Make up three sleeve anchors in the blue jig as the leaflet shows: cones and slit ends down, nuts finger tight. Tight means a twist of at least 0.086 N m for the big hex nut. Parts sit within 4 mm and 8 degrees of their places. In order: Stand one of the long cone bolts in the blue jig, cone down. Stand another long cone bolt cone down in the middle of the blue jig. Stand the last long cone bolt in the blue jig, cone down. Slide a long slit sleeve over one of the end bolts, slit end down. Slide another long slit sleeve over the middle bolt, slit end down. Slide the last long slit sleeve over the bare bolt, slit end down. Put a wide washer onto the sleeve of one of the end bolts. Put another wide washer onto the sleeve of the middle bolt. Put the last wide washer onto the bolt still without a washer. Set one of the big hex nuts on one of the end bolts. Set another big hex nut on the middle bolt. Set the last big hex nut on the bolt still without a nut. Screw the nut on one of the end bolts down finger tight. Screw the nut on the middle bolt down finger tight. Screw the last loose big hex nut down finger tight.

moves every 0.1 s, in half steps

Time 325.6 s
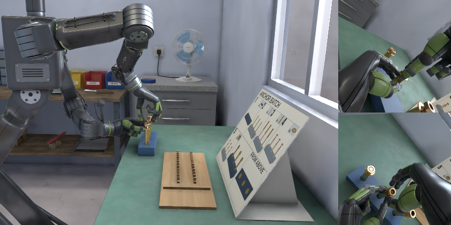C513 R485582568500600500595500531023t515527624i523565625m506566625r490540566l478539559e480494498 L482592567597513479479500402011t514468624i523441625m506441625r490457556l478458551e396585617

Rt500503500i500497500m500495500
Rt500503500i500496500m500495500
Rt500503500i500496500m500495500
Rt500501500i500496500m499500500
R498500500500508500500t500504499i500499499m500498499
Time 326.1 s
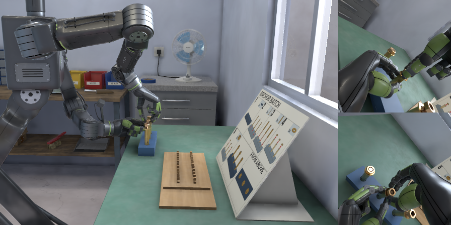C513 R485582568500600501595500531016t515530624i524561626m506561626r490540566l478539559e480494497 L482592567597513479479500402011t514468624i523441625m506441625r490457556l478458551e396585617

R498500500498544500500t501512496i499496498m500495497r500500498l501501498
R496500502498582500500t501514496i499494498m500493497r500500497
R496500504498600498500t502514496i499493498r500500497l501500497
R496498504498604498500t503515495i499492497m499493497r500500497l501500497
R496498504498604500500t503517495i498491497r500500497
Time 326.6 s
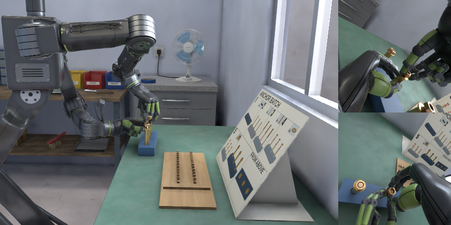C513 R485582568500600501592500462012t514533623i524561625m506559624r490540562l479539556e481502512 L482592567597513479479500402011t514467624i523441625m506441625r490457556l478458551e396585617

R498498504498604500500t503517494m500493497r500500497l500500498
R498498502496604500500t503518494i498489497m500492497r500500497l500500498e492528550
R498498502496606500500l500500498e491512546 Le502500500
R498498502498604500500i498488496r500501497l500501498e489500538
R498498502498604500500e491502526
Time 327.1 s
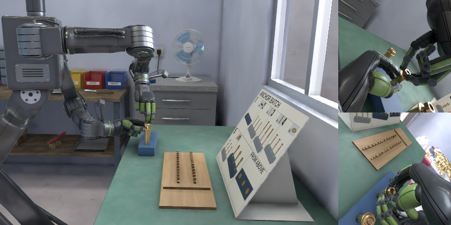C513 R485582568500600500520500402011t514533623i524561625m506558625r490540558l479540553e479507525 L482592567597513479479500402011t514467624i523441625m506441625r490457556l478458551e396585617

R500498502498604500500
R500498500498604500500t504518494r500501499l500501499
R500498498500604500500
R500498498500602498500
R500498498498602498500t503515495i499490496m500494497r499502499l500501499
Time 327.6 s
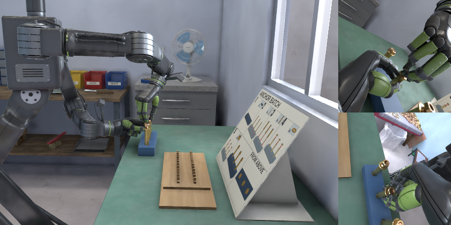C513 R485582568500600501430501429011t515533624i523561625m506558624r490541556l478541551e480513522 L482592567597513479479500402011t514467624i523440625m506441625r490457556l478458551e396585617

R500498498498604500500t503517494i498489496
R500498496498604500500t502512496i499491497m500496498
R500498496498602500500t502513496i498491497
R498498496498604500500t502515495i498490497m500495498
R496498496498604500500t503517494i498489496m500494497
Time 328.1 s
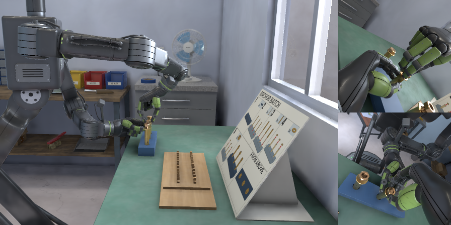C513 R486582568500600500402500519012t515533624i524561625m506558624r490543556l478542550e481516502 L482593567597513479479500402011t514467624i523441625m506441625r490457556l478458551e396585617

R496500496498602498500t503518494i498488496m500493497
R496500498498596498500
R496498498500560500500
R496498500500522500500
hold
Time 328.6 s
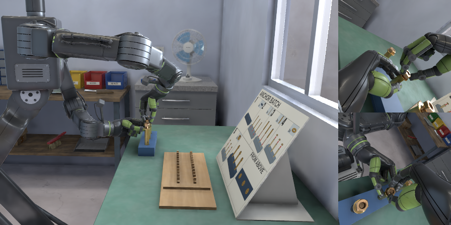C513 R486582567500600501434499575011t515533624i524561625m506558624r490543556l478542550e479514485 L482592567597513479479500402011t514467624i523441625m506441625r490457556l478458551e396585617

hold
hold
Rt502514496i498491497m500495498
R498498498t501505499i499497499m500498499
Rt500499500i500501500m500501500
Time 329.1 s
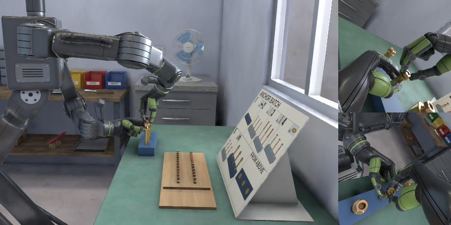C513 R485582567500600500434500575012t515532624i523561625m506558624r490543556l478542550e479514485 L482592567597513479479500402011t514468624i523441625m506441625r490457556l478458551e396585617

R498498500500492500500t500497500i500503500m500503500
R498498502502456500500t500495500i500505500m500505500
R498498502502418500500t500492500i500507500m500510500r500498504l500498503
R500498504502398500500t500495500m500510500r500499504l500499503
R500496506502394500500r500498507l501498505
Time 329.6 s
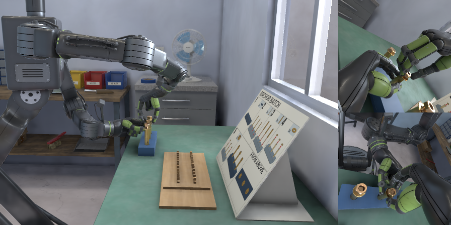C513 R486582567500600501406500533029t515524624i524569625m506569625r490541559l478541553e481516498 L482593567597514479479500402011t514467624i523441625m506441625r490457556l478458551e396585617

R498496504502394500500m500501501l501499503
R496496502502396500500r500500503l501498503
R496498502502394500500r500500502l501499503
R498498502500394498500m500499500r500500502
R498498502500394498500r500500502
